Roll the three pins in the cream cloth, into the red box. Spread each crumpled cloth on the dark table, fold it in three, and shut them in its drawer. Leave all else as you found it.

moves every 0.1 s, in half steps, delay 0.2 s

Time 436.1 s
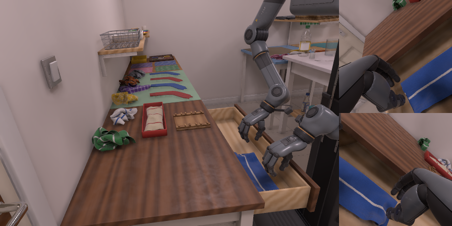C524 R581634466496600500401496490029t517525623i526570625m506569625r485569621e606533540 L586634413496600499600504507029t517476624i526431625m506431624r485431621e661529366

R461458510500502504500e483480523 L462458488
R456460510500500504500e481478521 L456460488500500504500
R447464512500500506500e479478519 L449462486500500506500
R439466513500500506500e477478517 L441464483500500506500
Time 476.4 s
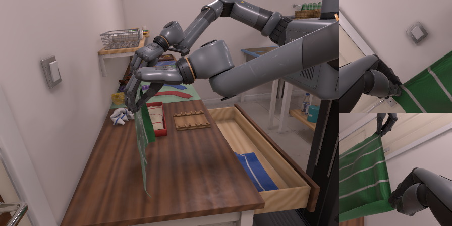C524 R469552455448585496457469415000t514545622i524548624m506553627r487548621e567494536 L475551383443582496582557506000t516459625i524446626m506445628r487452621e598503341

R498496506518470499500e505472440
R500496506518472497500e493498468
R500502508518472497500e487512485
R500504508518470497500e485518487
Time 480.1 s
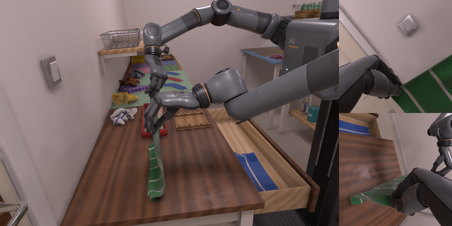C524 R480569458458591498551522417000t514546622i524548624m506554628r487548621e557504523 L485570386443582496582557506000t516459625i524446626m506445628r487452621e599510338

R552546506 L552548500500500498500e516508491
R550546504 L550548500
R550550504 L548546502502500498500
R550550504 L548550500e517524487
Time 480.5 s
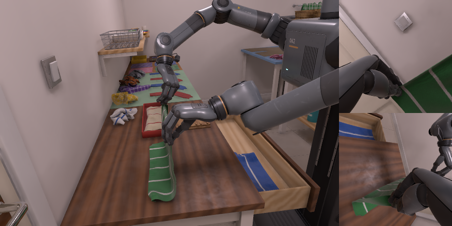C524 R491579459458591498551522417000t514546622i524548624m506554628r487548621e560502530 L496580386444583495582556506000t516459625i524446626m506445628r487452621e603513336

R550550504 L550550498500500498500
R550548502 L550550498500500498500
R550550502 L548550500
R550550504 L548550500500500498500
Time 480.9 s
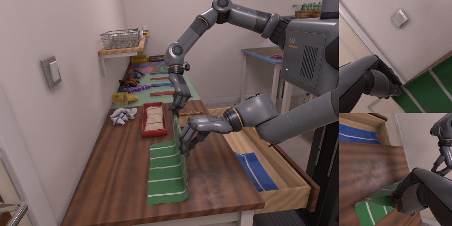C524 R501589459458591498551522417000t514546622i524548624m506554628r487548621e561503534 L507590387445583496583556506000t516459625i524446626m506445628r487452621e606517334

R550548504 L548550500500500496500
R550548502 L550548500e512526493
R550546502 L548546500502500498500e510522492
R550544502 L548546498502500498500
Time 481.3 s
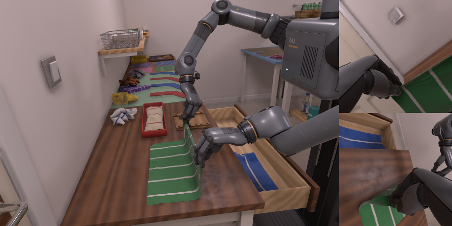C524 R510599460458591498551522417000t514546622i524548624m506554628r487548621e562505537 L515599387445584495583555506000t516459625i524446626m506445628r487452621e607521333

R548544502 L546546500500500496500
R546544504 L544546500e510526492
R544542504498498500500 L542544500500500496500
R544540502 L544542500502500496500
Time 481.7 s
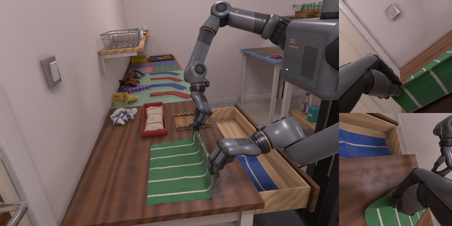C524 R522610460458591498551522417000t514546622i524548624m506554628r487548621e562507539 L527610387447585496585553507000t516459625i524446626m506445628r487452621e608525332

R544536502500500500500 L542536500502500496500
R544532504 L542534500
R542528504 L540528500500500498500
R542524502 L540524502
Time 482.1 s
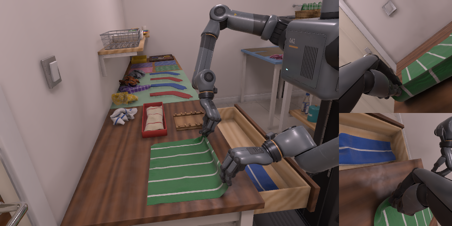C524 R530617460458591497551522417000t514546622i524548624m506554628r487548621e561510539 L535618387449586496586551507000t516459625i524446626m506445628r487452621e610530331

R540518502 L538520502e514518495
R536514504 L536518500
R522506501 L524510499
R508502500
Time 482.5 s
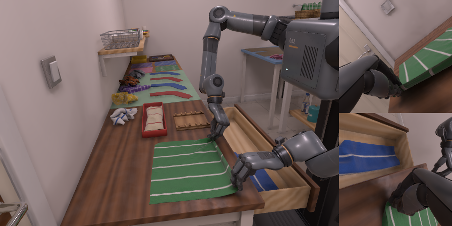C524 R539624461458591498551522417000t514546622i524548624m506554628r487548621e560511539 L544624388450586496586550507000t516459625i524446626m506445628r487452621e611533330

hold
hold
hold
hold
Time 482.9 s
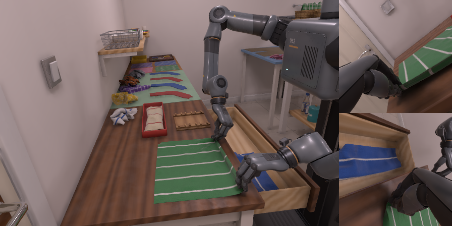C524 R542625461458591498551522417000t514546622i524548624m506554628r487548621e560511538 L547625388450586496586550507000t516459625i524446626m506445628r487452621e612534330

R506498502498500500500t506520490i499486494m500486493r500501500 L506500500t504470488i499517493m500514493r500499500
R512496505t505507496i500498498m500497496r499509501 L514498501500502498500t503486494i500506497m500503496r499492501
R516492507498502500500t503486501i501513501m500512499r499515501 L520496503t501508499i501490499m500492497r499485501
R516490509496504498500t501478502i502522500m500515498r498517500 L524496503502500496500t501515499i502483499m500486497r498482500
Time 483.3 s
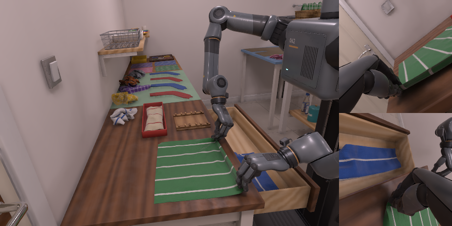C524 R543625461458591497551521417000t514545622i524548624m506554628r487549621e560511539 L548625388450587496586550507000t516459625i524446626m506445628r487452621e612534330

R517488513496506498500t502475502m500513498 L526496501502500494500t501521499i502483499m500485498r499488499
R515486515498508498500t501486501i501512500m500509498r499509499 L524494503502500494500t500515499i501490500m500491499r499492499
R514484511498508498500t501495500m500504499r499506500 L518490505500500494500t500507500i500497500m500497500r499494500
R510484506496510496500 L512488503500500492500t500501500
